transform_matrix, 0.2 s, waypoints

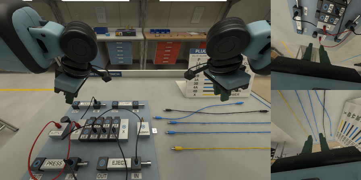R 446 -316 199, 0 -50 -87, 100 1 -1, 23. L 446 225 194, 0 50 -87, -100 1 0, 23. Base. Head -1 41. Camera 213 -1 427, 76 -1 -65, -1 -100 0
right matrix: -0.009 1.000 -0.005 0.446 0.866 0.006 -0.500 -0.316 -0.500 -0.009 -0.866 0.199; gripper: 0.023
left matrix: -0.007 -1.000 0.004 0.446 -0.868 0.008 0.497 0.225 -0.497 0.000 -0.868 0.194; gripper: 0.023
base: 0.000 0.000 0.000
head: -0.014 0.711

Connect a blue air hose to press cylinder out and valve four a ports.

right matrix: -0.009 1.000 -0.005 0.446 0.867 0.006 -0.499 -0.316 -0.499 -0.009 -0.867 0.199
left matrix: -0.007 -1.000 0.005 0.445 -0.867 0.008 0.498 0.224 -0.498 -0.001 -0.867 0.194
base: -0.004 -0.024 0.000
